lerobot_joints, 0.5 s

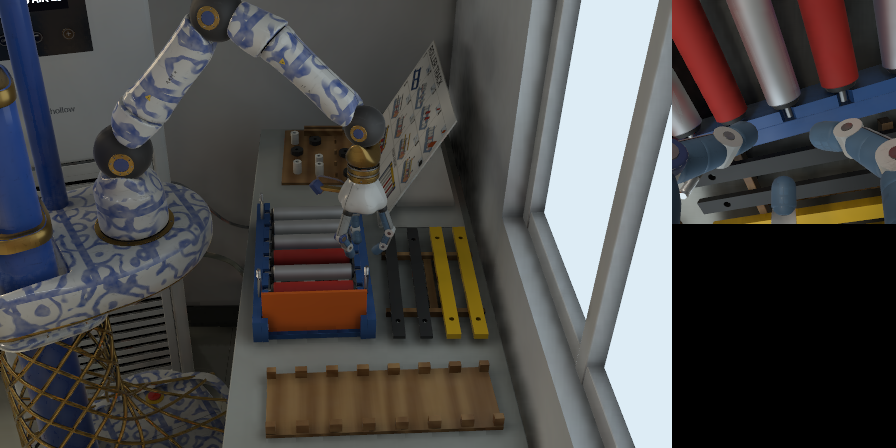R joints 23 31 -24 100 10 52 -64, 406 -321 107, -3 -5 -100, 97 24 -5, 41, tips 0 -29 147, 25 14 146, -25 14 146. Torso joints 493. Base. Camera -302 -1437 1071, 41 71 -57, 87 -50 0
{"j1.pos": 23.1, "j2.pos": 30.6, "j3.pos": -23.6, "j4.pos": 99.8, "j5.pos": 10.5, "j6.pos": 51.6, "j7.pos": -64.0, "grip.pos": 29, "thumb_x.pos": 0.0, "thumb_y.pos": -28.5, "thumb_z.pos": 146.6, "index_x.pos": 24.5, "index_y.pos": 14.0, "index_z.pos": 146.4, "middle_x.pos": -24.8, "middle_y.pos": 14.2, "middle_z.pos": 146.4, "t1.pos": 492.7, "forward.pos": 0.0, "left.pos": 0.0, "turn_left.pos": 0.0}

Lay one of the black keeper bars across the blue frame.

{"j1.pos": 13.4, "j2.pos": 43.2, "j3.pos": -26.9, "j4.pos": 86.9, "j5.pos": 21.1, "j6.pos": 56.3, "j7.pos": -24.0, "grip.pos": 29, "thumb_x.pos": 0.0, "thumb_y.pos": -28.8, "thumb_z.pos": 147.0, "index_x.pos": 24.4, "index_y.pos": 14.1, "index_z.pos": 146.3, "middle_x.pos": -24.9, "middle_y.pos": 14.2, "middle_z.pos": 146.4, "t1.pos": 492.7, "forward.pos": 0.0, "left.pos": -0.1, "turn_left.pos": 0.0}
